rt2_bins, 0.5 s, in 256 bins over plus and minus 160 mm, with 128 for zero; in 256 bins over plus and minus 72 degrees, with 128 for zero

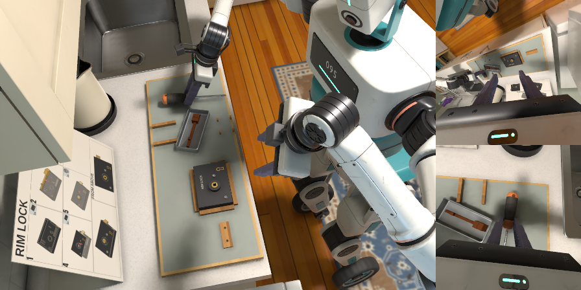R 444 -310 955, 41 -12 -91, -27 -96 0, 27. L 387 158 1240, 21 -45 -87, 47 82 -32, 60. Base. Camera 565 574 1932, -12 -56 -82, -94 34 -9

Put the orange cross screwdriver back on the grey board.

0 128 128 121 128 128 128 168 128 128 128 128 128 128 134 128 128 128
